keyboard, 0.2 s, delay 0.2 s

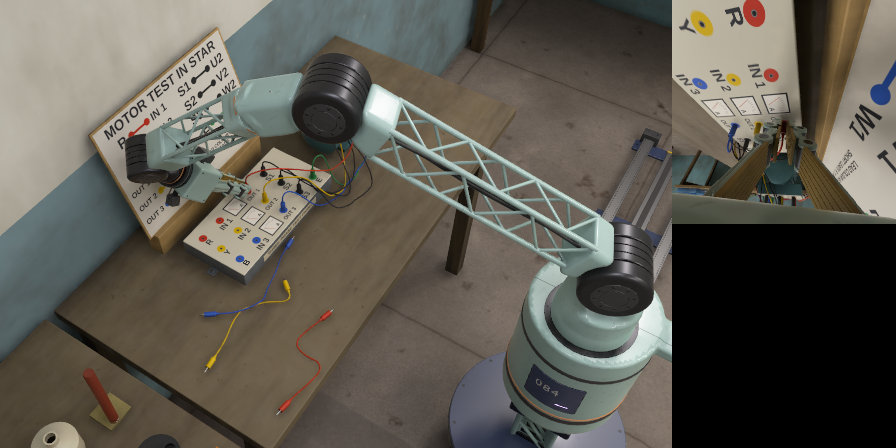R -247 1403 1223, 45 77 44, -67 -3 74, 10. Base. Camera 2281, 0 78 62, 100 1 0

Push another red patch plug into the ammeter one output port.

> z14
